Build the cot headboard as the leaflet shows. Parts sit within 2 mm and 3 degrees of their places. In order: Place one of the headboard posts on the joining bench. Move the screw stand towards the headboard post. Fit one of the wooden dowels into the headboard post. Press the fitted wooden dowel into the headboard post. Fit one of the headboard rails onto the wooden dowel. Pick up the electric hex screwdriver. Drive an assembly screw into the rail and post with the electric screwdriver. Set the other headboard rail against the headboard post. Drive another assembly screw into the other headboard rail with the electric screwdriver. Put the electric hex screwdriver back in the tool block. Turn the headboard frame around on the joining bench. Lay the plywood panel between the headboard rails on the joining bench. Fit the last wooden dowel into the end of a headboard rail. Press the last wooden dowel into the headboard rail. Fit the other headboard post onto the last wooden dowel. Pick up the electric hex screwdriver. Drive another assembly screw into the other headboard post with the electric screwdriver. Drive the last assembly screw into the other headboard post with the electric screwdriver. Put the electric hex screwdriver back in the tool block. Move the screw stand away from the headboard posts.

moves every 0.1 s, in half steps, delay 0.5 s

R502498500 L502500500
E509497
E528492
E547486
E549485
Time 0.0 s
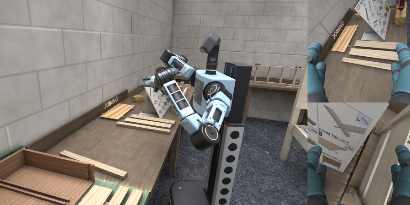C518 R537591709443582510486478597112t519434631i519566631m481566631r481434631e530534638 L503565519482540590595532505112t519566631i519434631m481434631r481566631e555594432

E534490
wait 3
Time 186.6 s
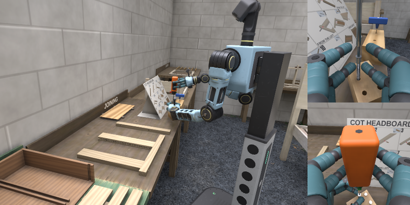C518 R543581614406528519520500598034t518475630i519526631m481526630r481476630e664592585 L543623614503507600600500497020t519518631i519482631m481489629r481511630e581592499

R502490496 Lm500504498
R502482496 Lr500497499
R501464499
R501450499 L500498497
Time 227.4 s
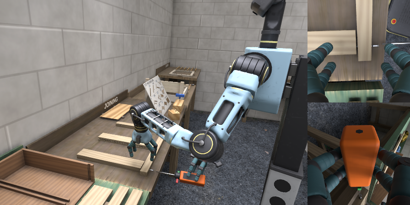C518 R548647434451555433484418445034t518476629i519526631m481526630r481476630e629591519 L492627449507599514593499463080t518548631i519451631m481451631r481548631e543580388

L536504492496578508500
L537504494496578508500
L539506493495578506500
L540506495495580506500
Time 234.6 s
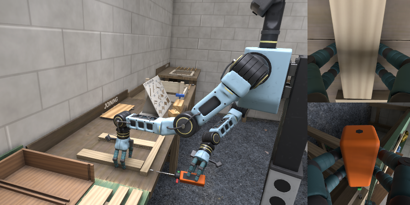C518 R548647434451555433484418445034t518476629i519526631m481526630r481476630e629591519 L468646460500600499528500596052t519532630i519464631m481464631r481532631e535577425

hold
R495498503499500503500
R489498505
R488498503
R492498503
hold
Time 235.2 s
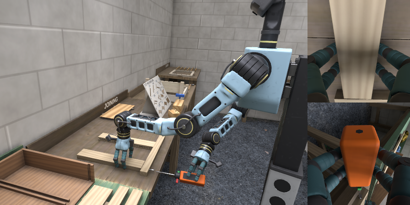C518 R548647434451555433484418445034t518476629i519526631m481526630r481476630e629591519 L469646460500600500528500596052t519532630i519464631m481464631r481532631e536578424

R498496501501500502500
R499498503
R499498503
R499498503 L504498499
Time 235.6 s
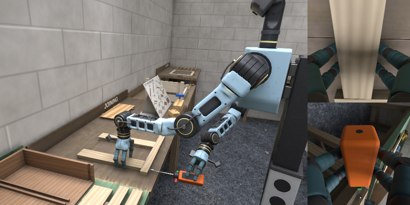C518 R546647435451555432484418445034t518476629i519526631m481526630r481476630e627590519 L469646460500600500528500596052t519532630i519464631m481464631r481532631e536578424

R497496502
R497496502 L509500499
R494496502
R492496503 L511502498
R491496504 L512502497
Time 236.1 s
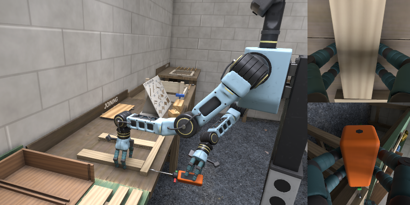C518 R545647435451555433485418445034t518476629i519526631m481526630r481476630e627590519 L469646460500600500528500596052t519532630i519464631m481464631r481532631e535578424

L512502497500500500500
R489496505
hold
hold
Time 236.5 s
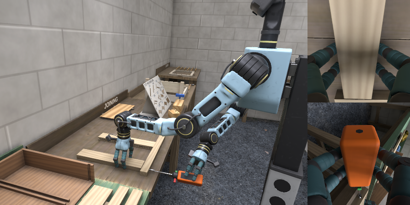C518 R545647435451555432485418445034t519476629i519526631m481526630r481475630e627590519 L469646460500600500528500596052t519532630i519464631m481464631r481532631e536578424

hold
R488496508
R488496508 L513504498
hold
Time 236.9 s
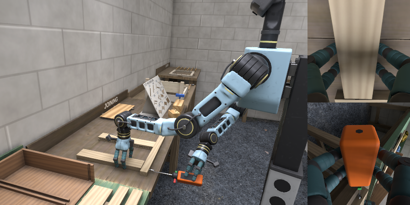C518 R545647435451555432485418444034t519476629i519526631m481526630r481476630e626590519 L469646460500600500528500596052t519532630i519464631m481464631r481532631e536578424

hold
hold
R495496503 L512502497
R503496501 L509500499
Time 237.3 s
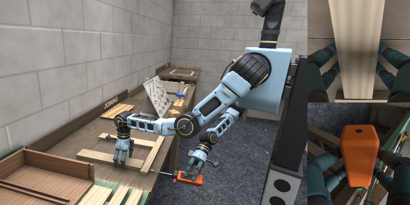C518 R545647435451555432486418444034t519475629i519526631m481526630r481476630e626590519 L469645460499600500528500596052t519532630i519464631m481464631r481532631e536578424

R507496500 L507498500
R510498500 L504496499
hold
R507498500
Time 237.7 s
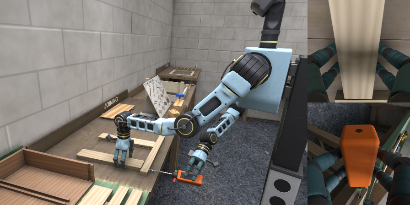C518 R545647435451555432486418444034t519475629i519526631m481526630r481476630e626590519 L469646460499600500528500596052t519532630i519464631m481464631r481532631e536578424

R504498499
R502498499
R500496500
hold
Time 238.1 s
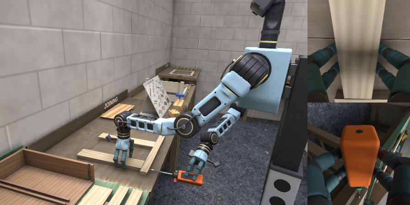C518 R545647435450555433485418444034t518476629i519526631m481526630r481476630e627590519 L469646460500600499528500596052t519532630i519464631m481464631r481532631e536578424

R501496502 L502498499
R502496503
R502498503 L503496501
hold
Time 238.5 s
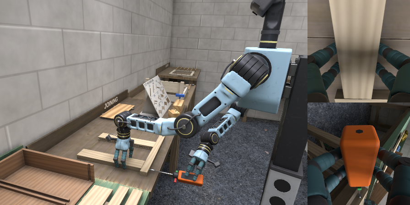C518 R546647435450555433485418445034t518476629i519526631m481526630r481476630e627590519 L469646460500600500528500596052t519532630i519464631m481464631r481532631e536578424

R501500502 L504496502
R501500502
R500500500 L504498502
hold
R499496498
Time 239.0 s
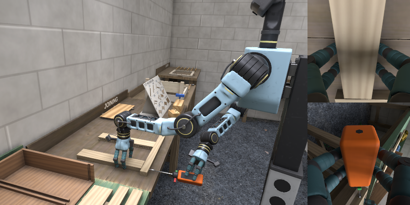C518 R545647435450555433485418445034t518476629i519526631m481526630r481476630e627590519 L469646460500600500528500596052t519532630i519464631m481464631r481532631e535578424

hold
R500494500 L503496498
hold
R501496502 L505498497
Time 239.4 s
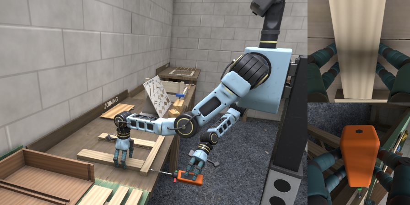C518 R545647435450555433485418445034t518476629i519526631m481526630r481476630e627590519 L469646460500600500528500596052t519532630i519464631m481464631r481532631e536578424

R499498503 L507498500
L509500499
R496498505 L512502499
R493496505
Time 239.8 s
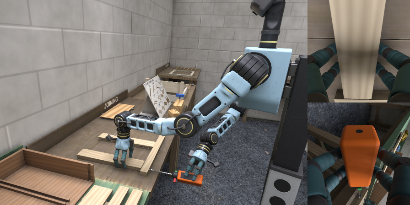C518 R545647435450555433485418445034t518476629i519526631m481526630r481476630e627590519 L469646460500600500528500596052t519532630i519464631m481464631r481532631e535578425

L512502497
R494496502 L511502498
R492496503
hold
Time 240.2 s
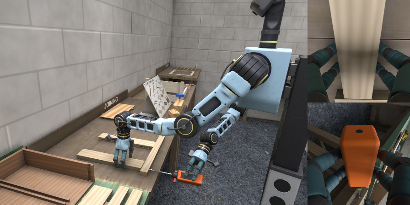C518 R545647435450555433485418445034t518476629i519526631m481526630r481476630e627590519 L469646460500600500528500596052t519532630i519464631m481464631r481532631e536578424

hold
R493496505
hold
R493496505
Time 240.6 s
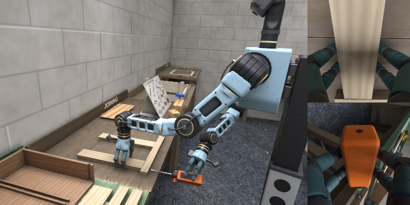C518 R545647435451555433485418444034t518476629i519526631m481526630r481476630e626590519 L469646460500600499528501596052t519532630i519464631m481464631r481532631e536578424

hold
R494496502
hold
hold
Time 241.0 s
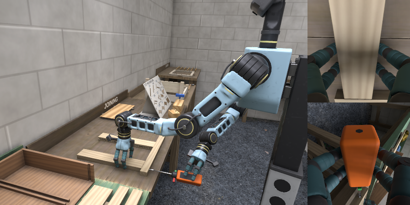C518 R544647435451555433485419444034t518476629i519526631m481526630r481476630e626590519 L469646460500600499528501596052t519532630i519464631m481464631r481532631e536578424

hold
hold
R493496505
R491496504
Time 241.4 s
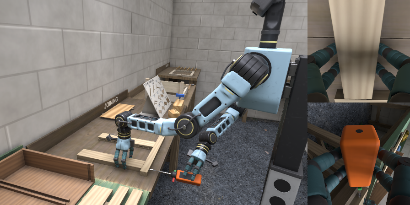C518 R544647436451555433485419444034t518476629i519526631m481526630r481476630e626590519 L469646460499600499528501596052t519532630i519464631m481464631r481532631e536578424

R489496505
hold
R491496504
hold
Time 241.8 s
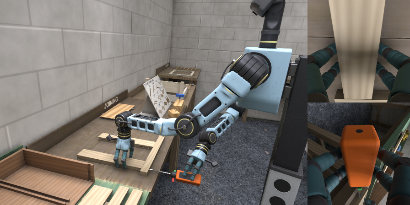C518 R543647436450556433485419444034t518476629i519526631m481526630r481476630e625590519 L469646460500600499528501596052t519532630i519464631m481464631r481532631e536578424

R491494504
hold
hold
R491494504
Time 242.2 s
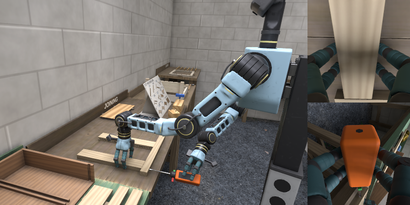C518 R543647436451556433485419443034t518476629i519526631m481526631r481476630e625590519 L469646460499600499528501596052t519532630i519464631m481464631r481532631e536578424

hold
hold
R493496505
R493496505t500538478m500444455r500552459
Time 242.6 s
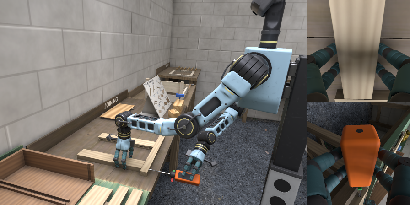C518 R542647436451556433485419443034t518476629i519526631m481527631r481476630e624590519 L469646460499600499528501596052t519532630i519464631m481464631r481532631e536578424

hold
R492494503
R492494503
hold
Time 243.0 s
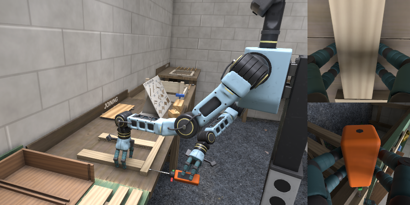C518 R542647436451556433485419443034t518476629i519526631m481527631r481476629e624589519 L469646460499600499529502596052t519532630i519464631m481464631r481532631e536578424

R492494503
L511502498506498498500
R492494503
hold
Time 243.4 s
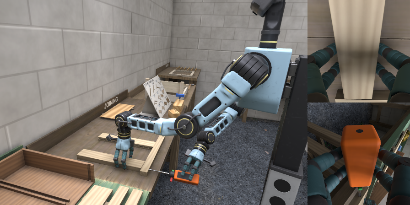C518 R541648436451556433485419443034t518476629i519526631m481527631r481476629e623589519 L469646460499600498528502596052t519532630i519464631m481464631r481532631e536578424

R493494505
R493494505
R492494503
L512502499506500498500
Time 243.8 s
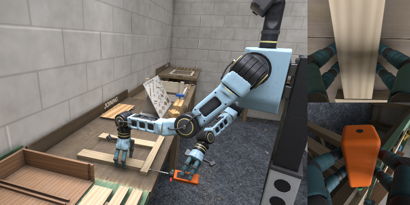C518 R541648436451556434485419443034t518476629i519526631m481527631r481476629e623589519 L469646460499600499528502596052t519532630i519464631m481464631r481532631e536578424

R492494503
hold
L511502498506498498500
R492492503 L511502498508498497500
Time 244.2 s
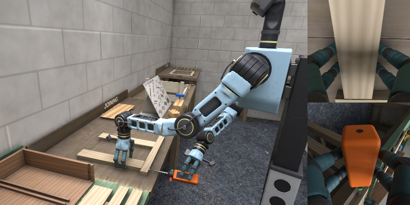C518 R541648437451557434485420442034t518476629i519526631m481527631r481476629e622589519 L469646460499600499528501596052t519532630i519464631m481464631r481532631e536578424

hold
hold
R492494503
hold
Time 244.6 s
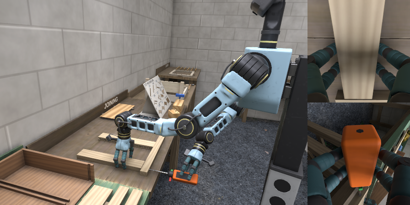C518 R540648437451557434485420442034t518476629i519526631m481527631r481477629e622589519 L469646460499600500529501596052t519532630i519464631m481465631r481532631e536578424

Rt500537480i500444454m500444454r500551461
hold
R492492503
hold
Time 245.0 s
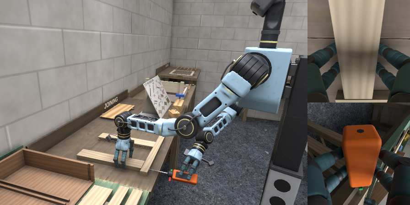C518 R540648437451557434485420442034t518476629i519527631m481528631r481477629e622589519 L469646460500600500529500596052t519532630i519464631m481465631r481532631e536578424

hold
R494494502 Lt499458479i500561460m500560460
R492494503
hold
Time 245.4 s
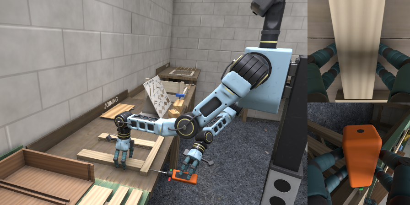C518 R539648437451557434485420442034t518477628i519527631m481528631r481477629e621589519 L469646460500600500529500596052t519532630i519464631m481465631r481533631e536578424

Rt501537480m500442454r500550461
hold
hold
hold
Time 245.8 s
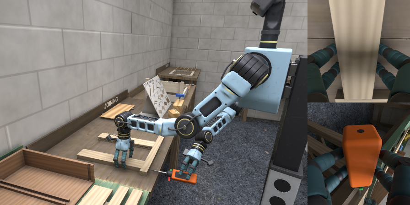C518 R539648437451557434485420442034t518477628i519527631m481528631r481477629e621588519 L469646460499600500529500596052t519532630i519464631m481465631r481533631e536578424

hold
R494492502
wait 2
R498492501 L511500498505498497500
R503490501 L509500499503498498500
R506492498 L506498501502498499500
R512492497 L504496502502498499500
R523494494
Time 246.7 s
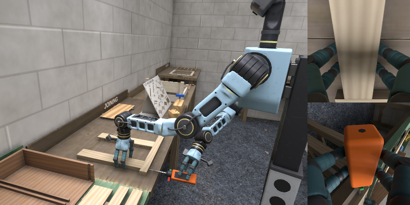C518 R539648437451558434485421441034t519478628i519528632m481529632r481478628e620588519 L469646460499600500529500596052t518532630i519464631m481465631r481532631e536578424

R535494491
R550494485
R560496481
R557496481 L494496502
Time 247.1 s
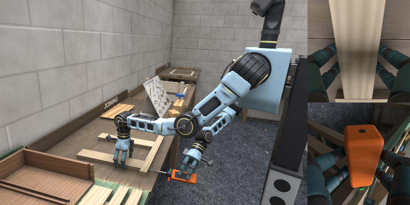C518 R539648437451558435485421441034t519478628i519528632m481529632r481478628e621589519 L469646460500600499528501596052t518532630i519464631m481465631r481532631e536578424

hold
hold
hold
hold
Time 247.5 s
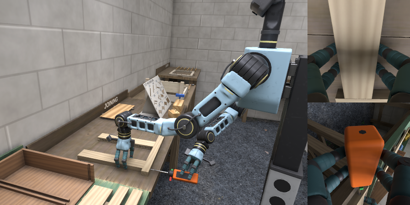C518 R541647437450557435485420441034t519478628i519528632m481529632r481478628e624590519 L470646460501600498527501596052t518532630i519464631m481464631r481532631e536578424

R504498499498500501500
hold
hold
hold
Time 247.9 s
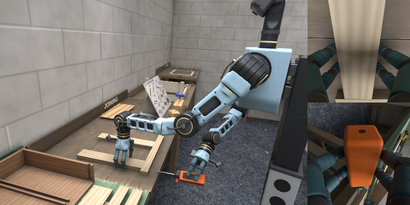C518 R547647435450555433485418444034t519477628i519528632m481528632r481477629e629591519 L469646460501600499528501596052t518532630i519464631m481464631r481532631e535578425

L503496501501500502500t500477493i500538488m500537488r500464487
Lt500499500i500499500m500501500r500501500
Rt499537479r500551459 Lt500502500i500498500m500498500r500502500
Lt500504500i500496500m500496500r500504500
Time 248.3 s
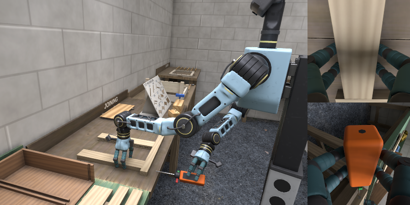C518 R548647435450555433485418445034t519477628i519528632m481528632r481477629e629591519 L469646460501600499528501596052t518532630i519464631m481464631r481532631e535578425

Lt500511500i500491500m500491500r500511500
Lt500515501i500488500m500488500r500515500
Lt501511501i500492500m500492500r500511500
Lt501504501i500498500m500497500r500505500
hold
Lt500499500m500501500
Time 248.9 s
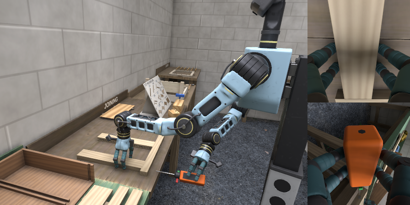C518 R548647434450554432485418445034t518477628i519528632m481528632r481478629e629591519 L469646460500600500528500596060t518536630i519460631m481460631r481536631e535578425

L503484501
L503462501
L503440501
L504428499
L504436499
